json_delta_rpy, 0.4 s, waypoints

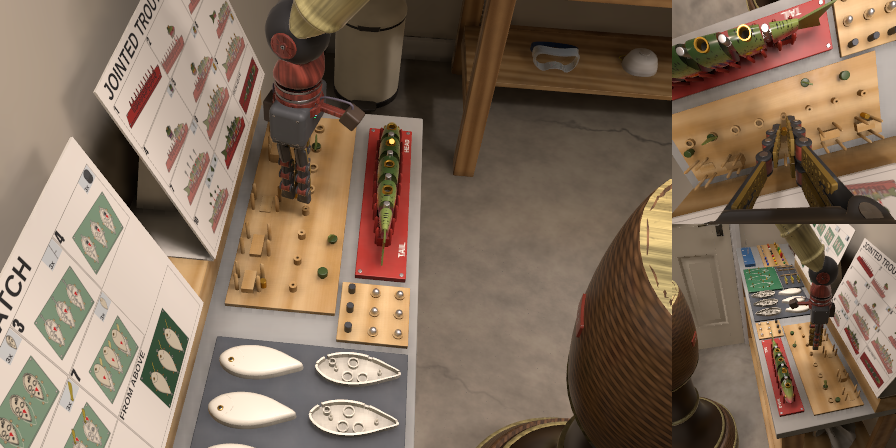R 648 -80 67, 1 1 -100, 6 100 1, 9. Base. Camera 397 633 852, 17 -63 -76, -96 -28 2

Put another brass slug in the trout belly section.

{"arm": {"position": {"x": -66.7, "y": -40.6, "z": 49.5}, "rotation": {"roll": -0.1, "pitch": 0.4, "yaw": -24.2}, "grip": 0.00}}
